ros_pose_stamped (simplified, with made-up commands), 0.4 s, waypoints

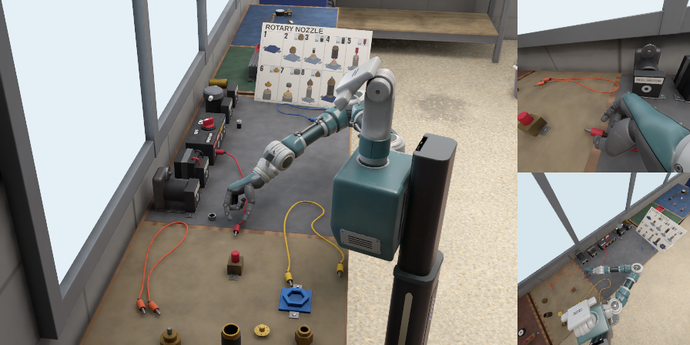R 433 -2 40, -23 65 -73, 95 32 -1, 16, tips 15 25 124, 15 69 125, 7 44 74, -10 40 66, -21 39 59. Base. Camera -312 1356 1128, 38 -77 -52, -89 -45 0
pose: {position: {x: 0.4334, y: -0.0021, z: 0.0397}, orientation: {x: -0.542, y: -0.754, z: -0.212, w: 0.303}}
gripper: {position: 0.0162}
thumb: {thumb_x: 0.0147, thumb_y: 0.0249, thumb_z: 0.1245}
index: {index_x: 0.0150, index_y: 0.0687, index_z: 0.1252}
middle: {middle_x: 0.0066, middle_y: 0.0435, middle_z: 0.0741}
ring: {ring_x: -0.0098, ring_y: 0.0405, ring_z: 0.0659}
little: {little_x: -0.0213, little_y: 0.0394, little_z: 0.0594}
base: {forward: 0.0000, left: 0.0000, turn_left: 0.000}

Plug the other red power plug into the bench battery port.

pose: {position: {x: 0.4304, y: 0.0059, z: 0.0139}, orientation: {x: -0.543, y: -0.754, z: -0.213, w: 0.303}}
gripper: {position: 0.0159}
thumb: {thumb_x: 0.0146, thumb_y: 0.0250, thumb_z: 0.1242}
index: {index_x: 0.0146, index_y: 0.0689, index_z: 0.1254}
middle: {middle_x: 0.0065, middle_y: 0.0436, middle_z: 0.0743}
ring: {ring_x: -0.0098, ring_y: 0.0405, ring_z: 0.0656}
little: {little_x: -0.0210, little_y: 0.0395, little_z: 0.0590}
base: {forward: -0.0001, left: 0.0000, turn_left: 0.000}
